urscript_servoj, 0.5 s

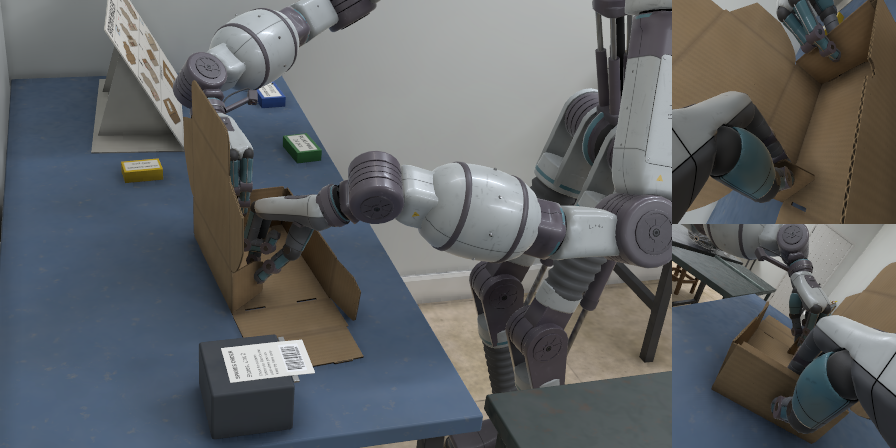R joints 62 27 -64 73 109 -57 -75, 687 44 55, -3 35 -94, -7 93 35, 0, tips 22 44 152, 24 72 154, 9 56 79. L joints 20 24 -5 101 45 -53 -46, 702 261 54, 41 4 -91, -66 70 -27, 0, tips 21 -50 152, 25 -66 155, 9 -56 78. Torso joints 542. Base. Camera 1015 1541 877, -28 -83 -49, -95 29 6
servoj([1.0740, 0.4643, -1.1173, 1.2722, 1.9053, -0.9896, -1.3091]) # right
rq_move(255) # right
set_thumb([0.022, 0.044, 0.152]) # right
set_index([0.024, 0.072, 0.154]) # right
set_middle([0.009, 0.056, 0.079]) # right
servoj([0.3514, 0.4165, -0.0798, 1.7712, 0.7850, -0.9327, -0.7955]) # left
rq_move(255) # left
set_thumb([0.021, -0.050, 0.152]) # left
set_index([0.025, -0.066, 0.155]) # left
set_middle([0.009, -0.056, 0.078]) # left
set_torso([0.542])
set_base([0.000, 0.000, 0.0000])

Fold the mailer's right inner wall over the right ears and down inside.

servoj([1.0354, 0.4388, -1.0769, 1.2058, 1.9550, -1.0115, -1.4005]) # right
set_thumb([0.023, 0.050, 0.150]) # right
set_index([0.025, 0.065, 0.152]) # right
set_middle([0.009, 0.056, 0.080]) # right
servoj([0.3555, 0.4157, -0.0822, 1.7591, 0.7902, -0.9302, -0.8003]) # left
set_thumb([0.036, -0.077, 0.141]) # left
set_index([0.032, -0.034, 0.139]) # left
set_base([0.000, 0.000, 0.0002])
